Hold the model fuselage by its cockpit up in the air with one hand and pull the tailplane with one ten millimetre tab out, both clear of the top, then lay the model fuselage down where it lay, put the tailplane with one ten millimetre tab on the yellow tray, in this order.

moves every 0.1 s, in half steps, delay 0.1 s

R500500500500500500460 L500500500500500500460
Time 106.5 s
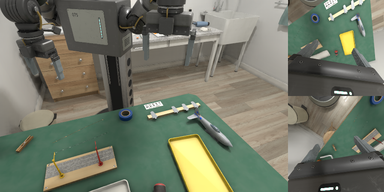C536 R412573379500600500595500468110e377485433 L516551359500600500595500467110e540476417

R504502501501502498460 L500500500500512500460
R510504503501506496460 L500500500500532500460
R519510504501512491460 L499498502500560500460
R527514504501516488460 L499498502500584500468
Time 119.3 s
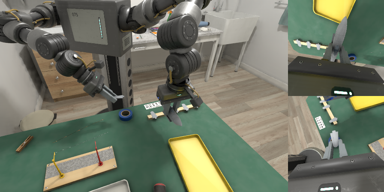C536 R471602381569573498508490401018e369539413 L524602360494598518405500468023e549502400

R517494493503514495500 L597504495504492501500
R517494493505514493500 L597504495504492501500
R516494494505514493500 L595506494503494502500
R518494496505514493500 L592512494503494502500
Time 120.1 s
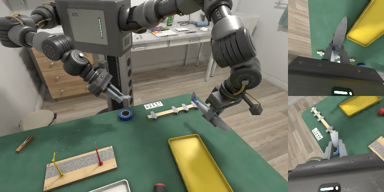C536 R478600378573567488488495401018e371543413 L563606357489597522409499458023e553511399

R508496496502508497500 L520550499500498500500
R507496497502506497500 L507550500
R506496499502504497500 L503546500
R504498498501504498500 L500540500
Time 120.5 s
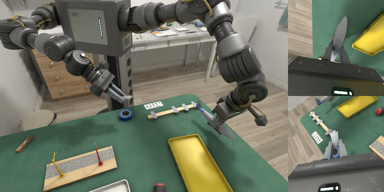C536 R480599377574565484481498402018e371545413 L570617357488596523410499457023e553519396

R504500498 L500534500
L499524502
L500516500
hold
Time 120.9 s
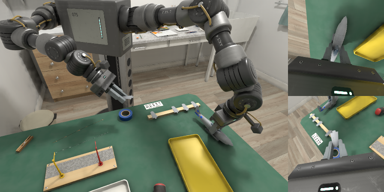C536 R481599377575565483479498402018e372545413 L570624357488597523410499456023e553524394

hold
L497498500
hold
hold
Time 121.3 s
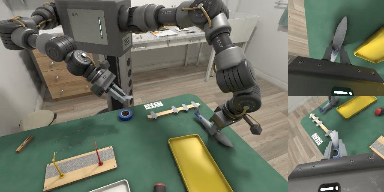C536 R481599377575565483479498402018e372545413 L570625357488597523410499456023e553524394

hold
L500500500500500500524
L500498500
hold
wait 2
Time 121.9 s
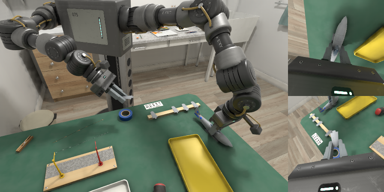C536 R481599377575565483479498402018e372545413 L570625357488597523410499456030e553524394

hold
hold
L500498500
L500492500
L500472500e503488507
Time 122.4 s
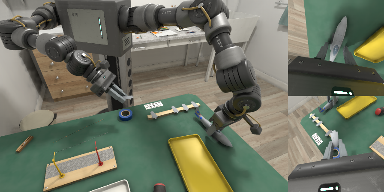C536 R481599377574565483479498402018e372545413 L570625357488597523410499456047e553524394

L499450502
R499498502 L496432502
L490422503500498500500
L465428507498490499500
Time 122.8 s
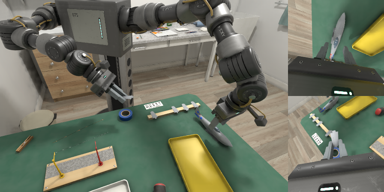C536 R481599377575565483479498402018e372545413 L569614357488597523410499456047e554519396

L436440514498480496500
L413456522498474496500
L399466524498470496496
L395472524496468495500
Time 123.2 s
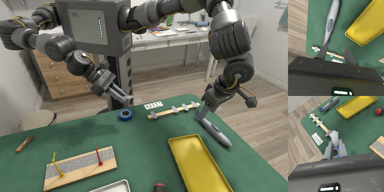C536 R481599377575565483479498402018e372545413 L556603360487597519417500444047e557509404

L396472522496466495500
L393470522498466496500
L393472522498466496500e507498510
L395472524497468498500
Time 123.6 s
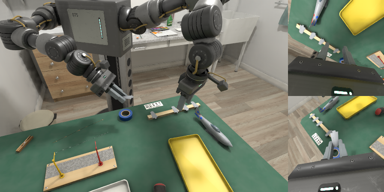C536 R481599377575565483479498402018e372545413 L534597365488598513433501426043e562506411

L392472524496466499500
L392472524496466499500
L392472524497466500500
L393472522497468500500
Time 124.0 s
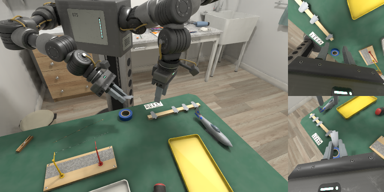C536 R481599377574565483479498402018e372545413 L512591370488599506453499412043e560504411

L395474524497468500500
L405482521497470500500
L417492517497474500500
L446508511500484500500
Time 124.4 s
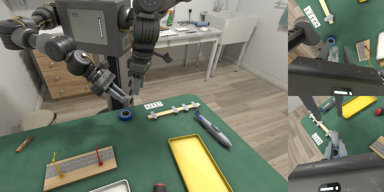C536 R481599377575565483479498402018e372545413 L492586374488599500474497404043e551496407

L475520504
L493520500
hold
hold
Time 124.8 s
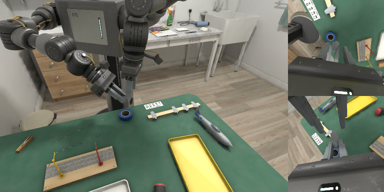C536 R481599377574565483479498402018e372545413 L487589375488599500478497402043e546495403

hold
L499500502
hold
L500506500500500503494
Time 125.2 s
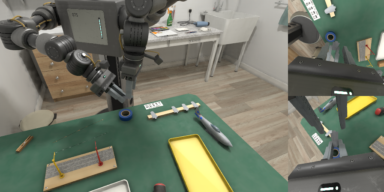C536 R481599377575565483479498402018e372545413 L487589375488599500478497402043e546495403

L497516500501500506500
L497524500503498507500
L497526500
L496524499500500503500
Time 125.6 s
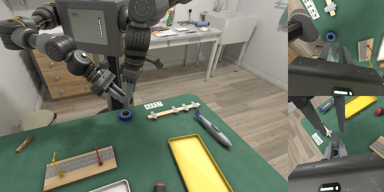C536 R481599377574565483479498402018e372545413 L487593375484599501479498402037e547498402

L494520501
L497512500
hold
hold
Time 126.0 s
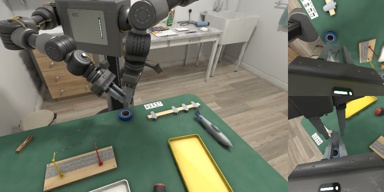C536 R481599377575565483479498402018e372545413 L486597375483599501479498402037e547500400

L499500502500500500495
hold
hold
L500498500500500500495
hold
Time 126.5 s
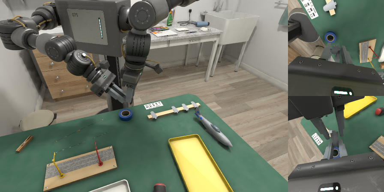C536 R481599377575565483479498402018e372545413 L486597375483599501479498402032e547500400

L500500500500500500495
hold
L500500500500500500495
hold
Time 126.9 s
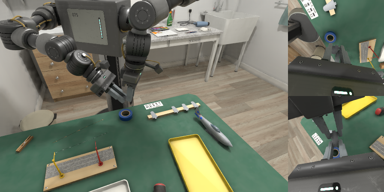C536 R481599377574565483479498402018e372545413 L486597375483599501479498402024e547500400

hold
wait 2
R498500499501502498523
hold
R498498499500500500500
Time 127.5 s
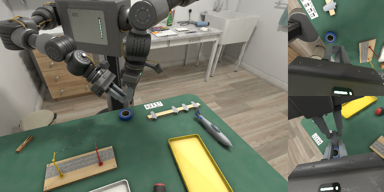C536 R481599377575564483479499402019e372546413 L486597375483599501479498402023e547500400

R499498502
hold
hold
R492496501 L508498499
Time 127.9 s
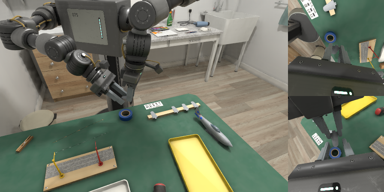C536 R481599377575564483479499402041e372545413 L486597375483599501479498402023e547500400

R475488504 L526498491500498500500e522512511
R456482510 L549502476501492498500e533520516
R441478517 L570510457501482498500
R430478519 L583516441502476497500
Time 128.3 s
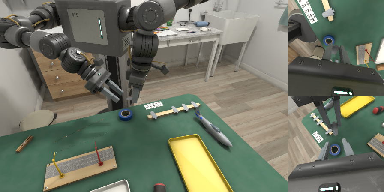C536 R476597378575564483479499402041e367544413 L491597373483599501481498402023e551503402

R425478523 L588518435501476496500
R429482521 L591520434501474496500
R443486518 L591520434501474496500
R466492513 L591520434501474496500
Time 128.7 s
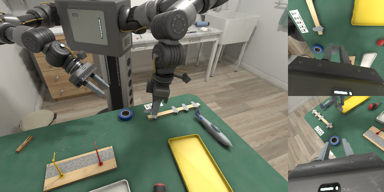C536 R460592382575564483479498402041e351541415 L511601359485599500501500400023e557508404

R487496505 L592520433500474497500
L592520433498474496500
R500500500500500500500 L592520433499472494500
L587522436501474496500
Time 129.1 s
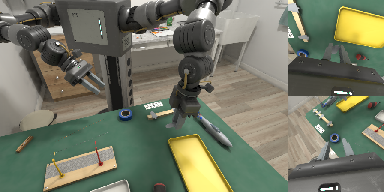C536 R457592384575564483479499402041e346541416 L530605345487599498519500402023e557511403

L577526444500478497500
L557530457500484497500
L529532476
L509524491498496499500
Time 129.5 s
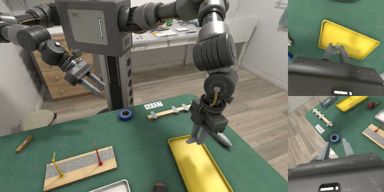C536 R457592384575564483479498402041e346541416 L544610335489599497532501405023e552516396

hold
L499502502
hold
hold
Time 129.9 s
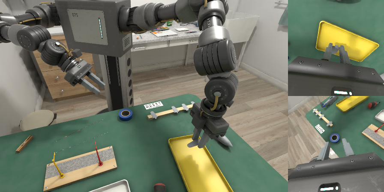C536 R457592384575564483479498402041e346541416 L545613334489599496534500406023e552518395

L498518499
L497536500
L498548499497500500500
L500548500
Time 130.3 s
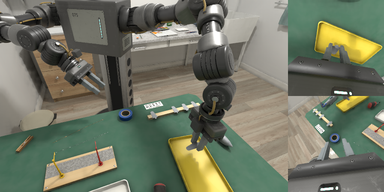C536 R457592384575564483479499402041e346541416 L545618334490599496534500406023e552520394

L500538503
L499526502
L498516499
L498512499
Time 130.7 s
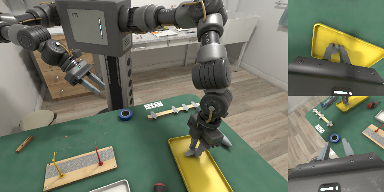C536 R457592384575564483479498402041e346541416 L545626334489599495534499406023e552524394

L500508500
hold
hold
L502500501501500498510
hold
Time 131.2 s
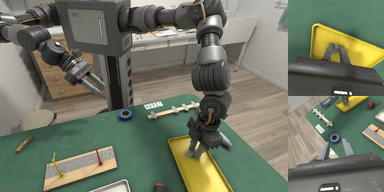C536 R457592384575564483479498402041e346541416 L544627334489599495534499406023e552525393

hold
hold
hold
hold
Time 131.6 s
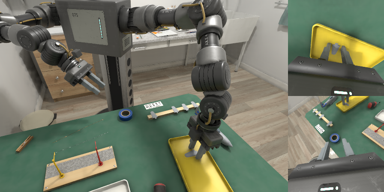C536 R457592384575564483479499402041e346541416 L545627334489599495534499406033e552525393

L497488500
L499466502
L496442509
L489426522
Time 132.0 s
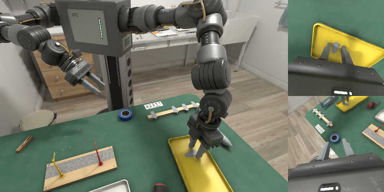C536 R457592383575564483479499402041e346541416 L545624334490599495534499406033e552524394

L485420536
L482420546
L483432544
L487448535
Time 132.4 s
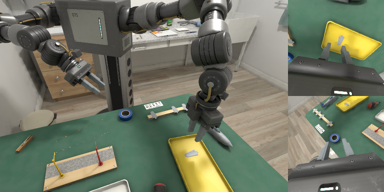C536 R457592384575564483479499402041e346541416 L542610339489599495534499406033e557514402

L491468523
L495486511
hold
hold
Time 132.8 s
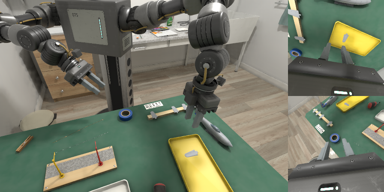C536 R457592384575564483479499402041e346541416 L540601346490599495534499406033e560511407

hold
L500500500
hold
hold
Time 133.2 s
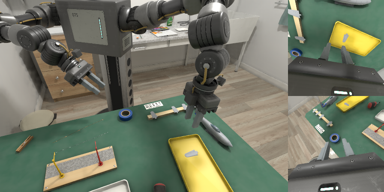C536 R457592384575564483479499402041e346541416 L540601346489599495534499406033e560511407

hold
hold
hold
hold
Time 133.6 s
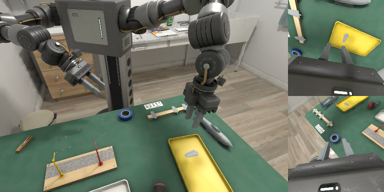C536 R457592384575564483479499402041e346541416 L540601346489599496534499406033e560511407

done
